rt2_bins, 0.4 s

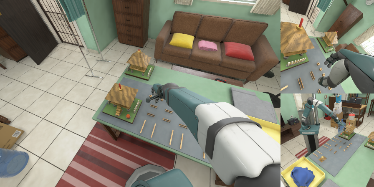R 167 563 248, -1 1 -100, 23 97 0, 45, tips 15 17 124, 24 77 125, 6 77 125. Base. Head 72 54. Camera -37 242 803, 18 55 -81, 95 -32 0

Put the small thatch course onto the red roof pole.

0 185 83 103 128 128 98 136 128 128 128 128 128 128 128 128 128 128 128 128 128 128
